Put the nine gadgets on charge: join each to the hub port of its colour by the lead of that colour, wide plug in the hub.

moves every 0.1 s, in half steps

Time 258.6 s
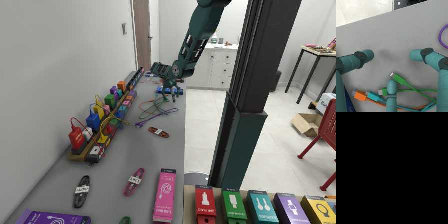C531 R511637519523597491423512437068t500458650i537521650m464521650e519565460

R491500488
R493500486m499501500
R493500486
R499500484
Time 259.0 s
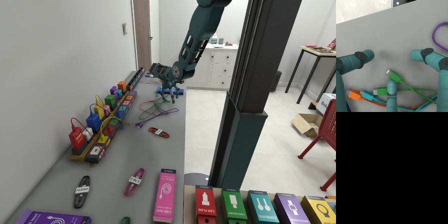C531 R509637516523597491423512437068t500458650i537521650m463521650e519566458

R503500484
R505500484
R505500486m501500500
R507500484
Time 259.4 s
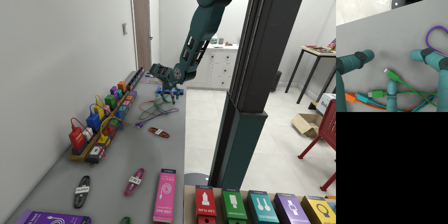C531 R510637513523597491423512437069t500458650i537521650m463522650e521568455

R511500481
R513500479
R515500479
R515500481
